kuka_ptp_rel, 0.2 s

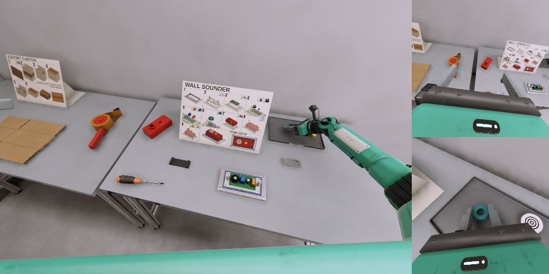R joints 45 50 -53 55 -70 37 -58, 762 -488 30, 66 40 -64, 51 -86 0, 35. L joints 10 55 45 133 -98 95 7, 442 456 474, 83 -25 -50, -30 -95 -2, 110. Torso joints 746. Base. Head -2 49. Camera 133 -3 684, 66 -3 -75, -4 -100 0

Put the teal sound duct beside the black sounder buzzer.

R: PTP_REL {A1 -1.55, A2 4.24, A3 -0.93, A4 8.36, A5 -0.95, A6 -0.91, A7 3.61}
R: GRIP(25.3)
L: PTP_REL {A1 0.00, A2 -0.01, A3 0.09, A4 0.05, A5 0.05, A6 0.06, A7 0.03}
